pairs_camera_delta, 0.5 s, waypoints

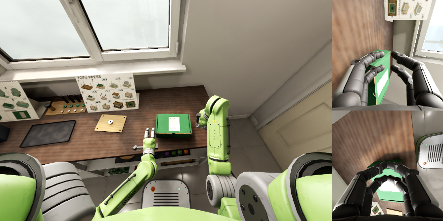R 210 78 712, -1 37 93, -17 91 -37, 0, tips 18 -7 147, 18 5 146, -18 5 147, -18 -7 148. L -98 135 739, -4 -56 83, 0 -83 -56, 14, tips 19 15 146, 18 -16 147, -18 -15 146, -18 15 147. Base. Head 0 54. Camera 804, 0 -59 -81

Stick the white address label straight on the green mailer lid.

R: position x=+11 y=-1 z=-4 rotation rx=+0.0 ry=+0.6 rz=+0.0 thumb thumb_x=+0 thumb_y=+3 thumb_z=-2 index index_x=+0 index_y=-4 index_z=-2 middle middle_x=+0 middle_y=-5 middle_z=-2 ring ring_x=+0 ring_y=+6 ring_z=-3 | L: position x=+0 y=+0 z=+0 grip=-1 thumb thumb_x=+0 thumb_y=+0 thumb_z=+0 index index_x=+0 index_y=+0 index_z=+0 middle middle_x=+0 middle_y=+0 middle_z=+0 ring ring_x=+0 ring_y=-1 ring_z=+0 | base forward=+0 left=+0 turn_left=+0.0
